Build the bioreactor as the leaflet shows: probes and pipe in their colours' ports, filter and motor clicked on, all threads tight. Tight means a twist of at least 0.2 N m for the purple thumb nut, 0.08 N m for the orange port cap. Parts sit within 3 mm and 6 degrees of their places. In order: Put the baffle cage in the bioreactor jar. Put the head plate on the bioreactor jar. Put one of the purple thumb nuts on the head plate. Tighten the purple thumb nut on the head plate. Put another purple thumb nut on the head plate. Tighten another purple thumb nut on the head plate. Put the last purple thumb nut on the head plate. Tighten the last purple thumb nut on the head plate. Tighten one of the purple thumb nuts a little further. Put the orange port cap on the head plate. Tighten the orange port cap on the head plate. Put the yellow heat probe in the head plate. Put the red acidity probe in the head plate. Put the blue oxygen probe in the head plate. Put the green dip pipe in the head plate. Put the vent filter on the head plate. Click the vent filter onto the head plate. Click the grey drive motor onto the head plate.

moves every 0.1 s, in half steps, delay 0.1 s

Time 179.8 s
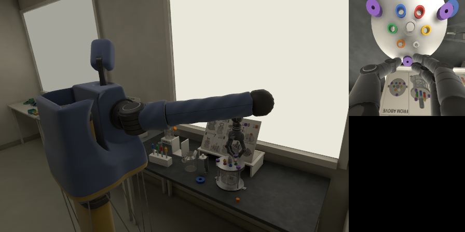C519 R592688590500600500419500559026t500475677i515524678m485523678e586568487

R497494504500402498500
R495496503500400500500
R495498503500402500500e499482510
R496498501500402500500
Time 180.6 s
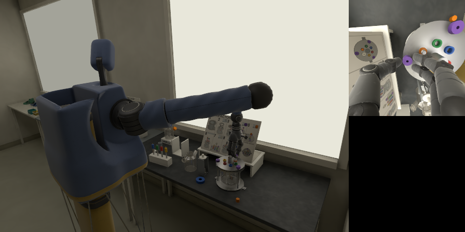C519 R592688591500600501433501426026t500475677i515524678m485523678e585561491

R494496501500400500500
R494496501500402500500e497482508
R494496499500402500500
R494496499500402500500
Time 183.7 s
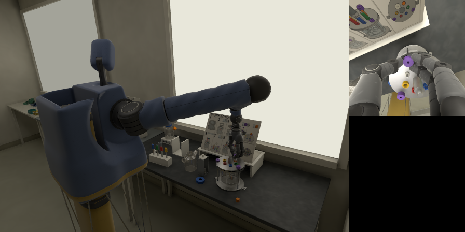C519 R591690591500600500532500405015t500481676i515520678m485517677e584555494

R500498498500600500500
R498496498500600500500
R499496496500600500500e503522492
R499498496500598500500
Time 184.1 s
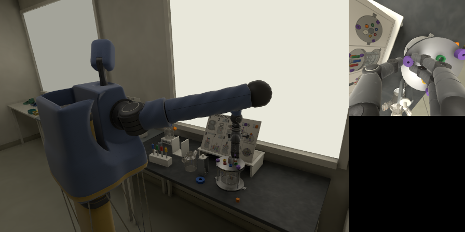C519 R592690592500600501450501413015t500481676i515520678m485516677e585561491

R497498495498598500500m500496499
R497496495498598500500e503522494
R497498495500596500500
R495498493500596498500e501516490
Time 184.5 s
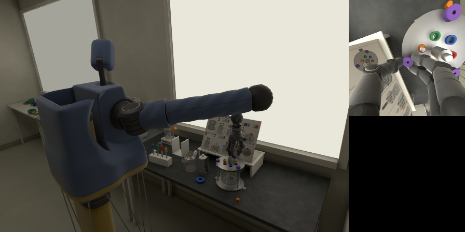C519 R592690591500600500408500460015t500480676i515519677m485516677e586564490

R495496493500594500500
R495498495498596500500
R493498495498598500500
R493498495500596500500e501516492
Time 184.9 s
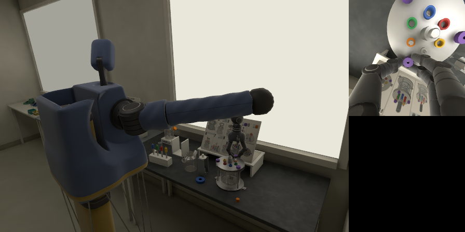C519 R593690591501600501405501530015t500480676i515519677m485516678e586568488

R491498495500594500500e501514494
R491498495500598500500e501518494
R490498497500596500500e501518494
R492498499500594500500e502518498
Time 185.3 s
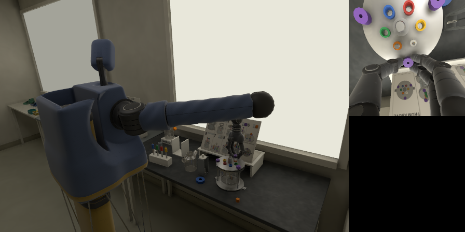C519 R592690590501600501448500586014t500481676i515518677m485518678e586571487

R492498499500594502500e500518498
R492498499500596500500e501516496
R492498501500596500500e500518498
R494498501500596500500m500492497
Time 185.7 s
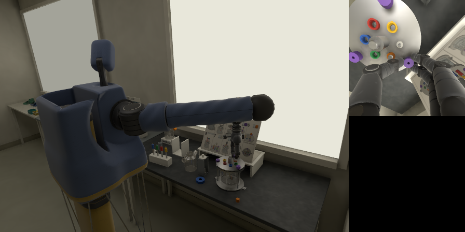C519 R592690590501600501517499598014t500482675i515519677m485519678e586574486

R494496501500596500500
R494498501500596500500
R495498503500596500500e502512500
R496496501500574500500
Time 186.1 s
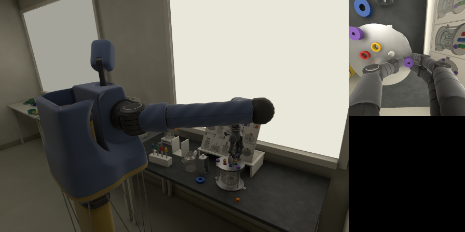C519 R591690590501600501578499563014t500483675i515519677m485519678e586577485

R496496499500536500500
hold
R496496499500500500500
hold
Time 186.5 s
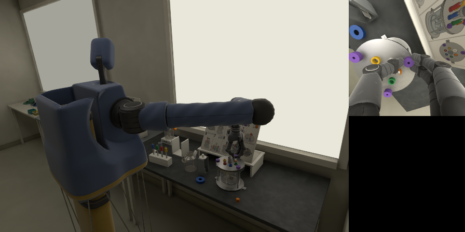C519 R591690590500600501594499533014t500482676i515519677m485519678e586578485

Rt500504499i500497499m500496499
Rt500499500i500499500m500499500e500494502
R496494499500494500500t500498500i500502500m500501500
R496492499500484500500t500497500i500503500m500503500e500488502
R498490498500460500500t500497500i500503500m500503500
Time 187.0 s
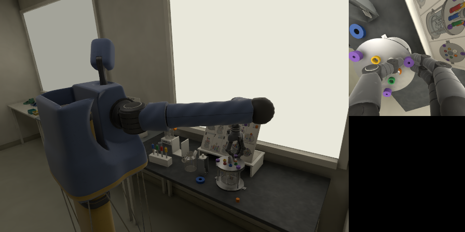C519 R591690590500600501593500536017t500481676i515521678m485520678e586577486

R498488500500428500500
R498490500500410500500
R500490500500404500500e499484504
R500494500500402500500t500499500e499480504
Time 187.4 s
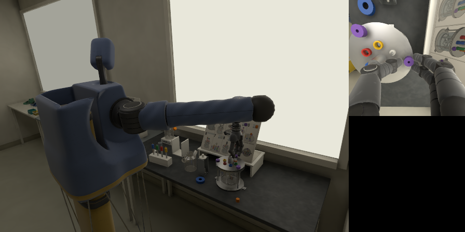C519 R591688590500600501561499579023t500478676i515523678m485523679e586574486

R500494500500402500500t500498500m500501499
R498496500500400500500
R500496500500402500500e499486504
R500496502500402500500t500499500
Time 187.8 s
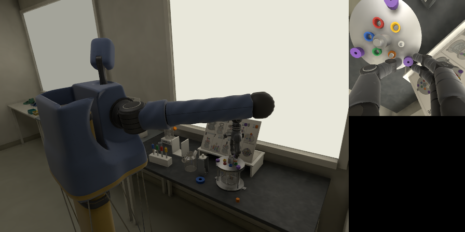C519 R592688590500600501492499600024t500476676i515523678m485523678e586571486

R500496502500402498500
R500496502500402498500e499486506
R498498500498402500500
R498496502498402500500
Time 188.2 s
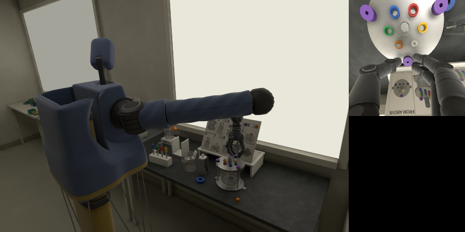C519 R592688590501600501427500569025t500476676i515523678m485524678e586567488

R497496504500402500500e499486506
R497496504500404500500
R496496501500404500500
R495496503500402500500e499484506
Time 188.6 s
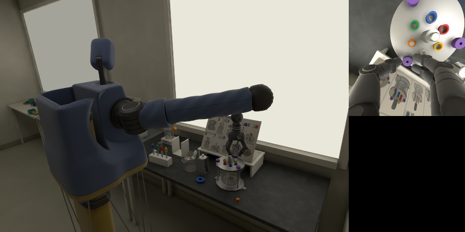C519 R592688591500600500400500502025t500476676i515523678m485524678e586563489

R496498501500402500500
R495496503500402500500
R496496501500402500500e499486510
R496496501500402500500
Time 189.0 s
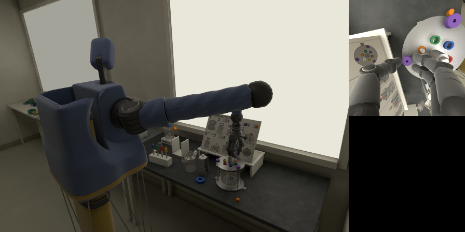C519 R592688591500600500430500428025t500476676i515523678m485524678e585559492

R494498501500402500500e498484514
R494498501500402500500
R496494501500402500500
R494496499500402500500e497480510
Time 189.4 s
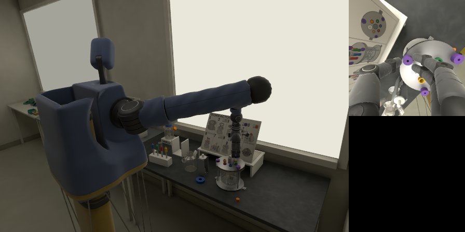C519 R592688591500600500488500401025t500476676i515523678m485524678e585555493

R494498497500402500500
R494496499500400500500
R494500499500402500500e496484512
R496502499500404500500
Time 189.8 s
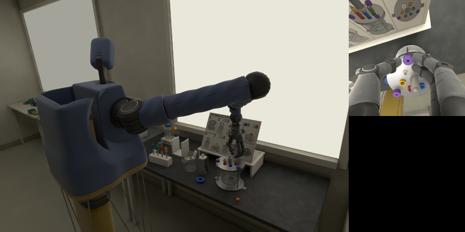C519 R591688591500600500558500418025t500476676i515523678m485524678e584551495

R496504497500402500500
R496504497500404500500e496482512
R498502498500418500500
R498498500500454500500
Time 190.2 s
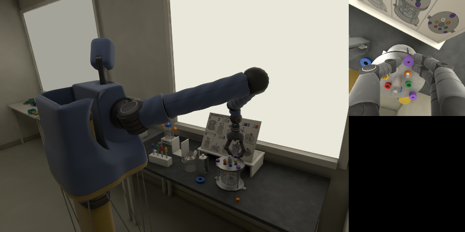C519 R591690591501600500597500476025t500476676i515523678m485524678e583546498

R496498499
hold
hold
Rt500503500i500496500m500496500
hold
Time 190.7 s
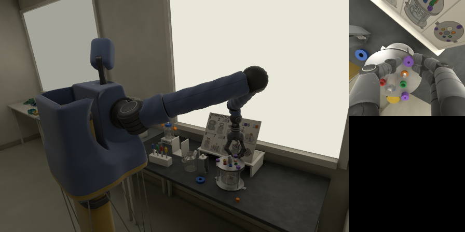C519 R591690590500600500599500489025t500476676i515523678m485524678e582545498

Rt500503500i500496500
Rt500503501i500501500m500496501
Rt500503501
Rt500504501m500501500
Rt500502499i500496499m500498499
Rt500504497i500493498m500495497
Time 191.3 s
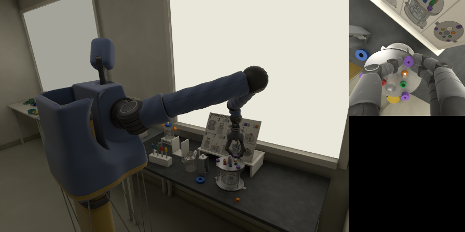C519 R591690590500600500599500488018t500481677i515523678m485520678e582545498

Rt500506496i500491497m500492497
Rt500505498i500493498m500494498
R496496501500516500500
R498496502500554500500i500495499
R497496504500584500500t500506498
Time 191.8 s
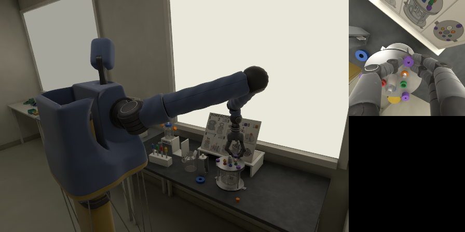C519 R591690590500600500599500484017t500481676i515521678m485519678e583545498

R497496504500596498500e507528495
R499496504500600498500t500507497i500494498
R500496502500602500500t500508497i500493498m500494498e505526491
R500496500500602500500
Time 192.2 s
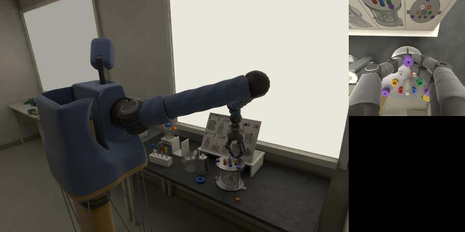C519 R591690591501600500559500420016t500481676i515521678m485518677e584552496

R500496500500600500500
R500496500500598498500t500509497e505526495
R500496500500600498500
R498496498500600500500e503522492
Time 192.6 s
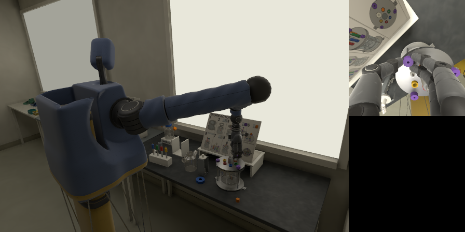C519 R592690591500600500498500400016t500480676i515520678m485517677e585555494

R498496498500598500500
R498498498500600500500
R499496496500602500500e503522492
R499496496500598500500
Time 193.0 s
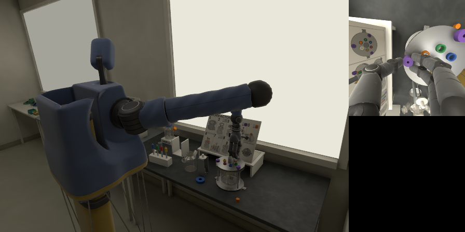C519 R592690592500600501430501428016t500480676i515520678m485517677e585560492

R497498495498598500500
R497498495498596500500e503522496
R495498495500596500500
R495496495500596500500e501518492
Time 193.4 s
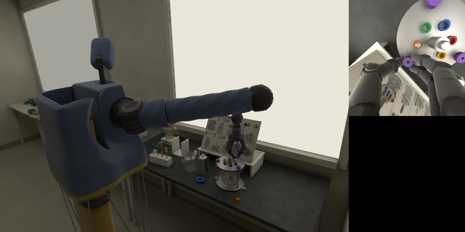C519 R593690591500600500400500502016t500480676i515520678m485517677e586565489

R493498495500596500500
R493498495500594500500
R493496495500596500500e501516494
R492498497498596500500
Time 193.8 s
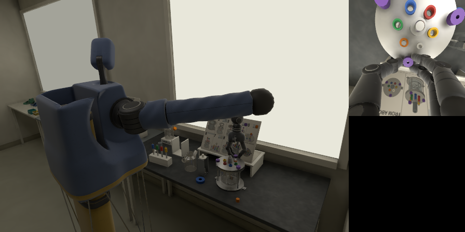C519 R593690590501600501420500560016t500480676i515520678m485517677e586568488

R490498497498594500500
R490498499500594500500e501518492
R490498499500594500500e501514494
R490496499500596500500e501516496
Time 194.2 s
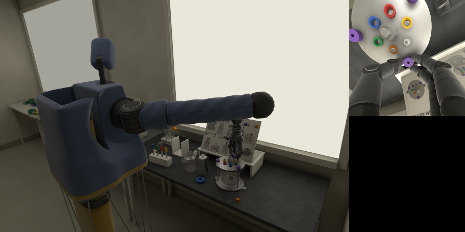C519 R592690590501600501488500599016t500481676i515520678m485518677e586571487

R490498500500596500500e501518496
R492498501500594500500e502518498
R491496503500594500500e502516502
R491498503500596500500e500518500
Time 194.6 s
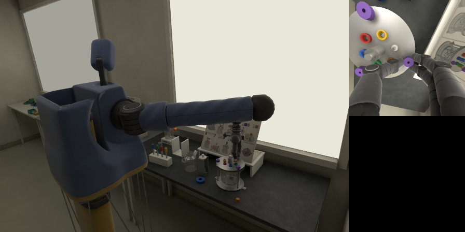C519 R592690590501600500549499587016t500481676i515521678m485518677e586574486

R491498503500594500500e502520498
R493496503500576500500e500516500
R495498503500540500500t500509497i500491498m500494499
hold
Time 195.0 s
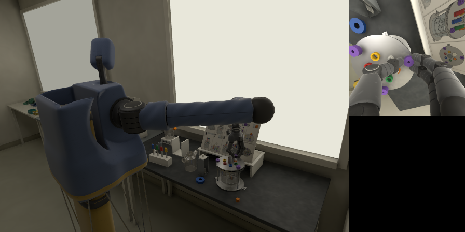C519 R591690590500600500592499538015t500481676i515521678m485517677e586576486

hold
Rt500506497i500494498m500497499
Rt500503499i500497499m500499500
Rt500501500i500499500m500499500e500492500
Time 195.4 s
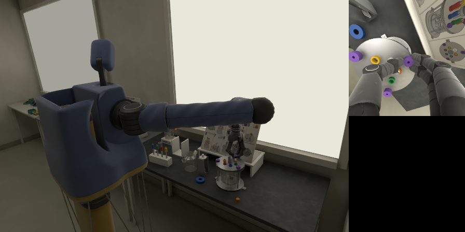C519 R591690590501600500594499534015t500481676i515521678m485517678e586577486

R496496501500494500500t500499500i500501500m500501500
R496492501500484500500t500498500i500503500m500503500
R496490501500462500500t500496500i500504500m500504500e500490500
R498488500500432500500e499488504
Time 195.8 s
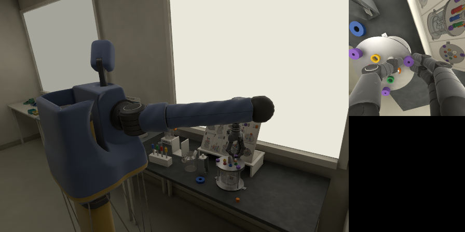C519 R591690590500600500591500542019t500479676i515523679m485519678e586575486

R498488500500410500500t500498500m500503500e499488504
R498492500500402500500i500499500e499488504
R500494498500400500500t500499500e498484500
R500496498500402500500
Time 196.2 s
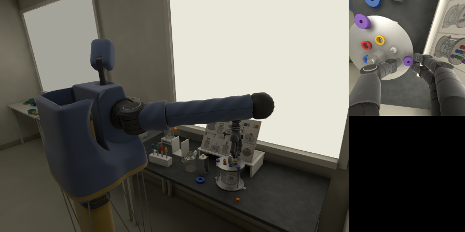C519 R591688590501600500546500589025t500477676i515525679m485523678e586571487

R500496498500402500500
R500494502500400500500t500499500e499486504
R498498502498402500500
R498496502500402500500e499484508
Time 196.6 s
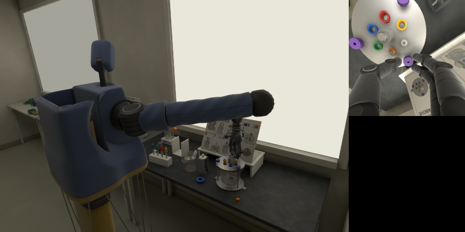C519 R592688590500600500475500597026t500475677i515524679m485523678e586568487

R498498502500402500500
R500496502500402500500
R500496502500400500500e500488512
R497496504500400500500
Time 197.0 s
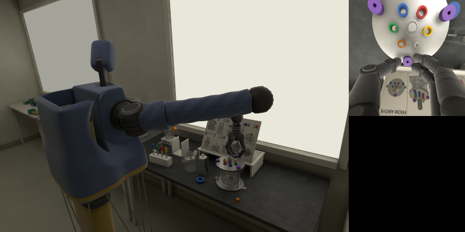C519 R592688590500600500416500555026t500475677i515524679m485523678e586565488

R497496504500404500500e499484510
R496498501500402500500
R495494503500402500500e498486512
R496496501500402500500
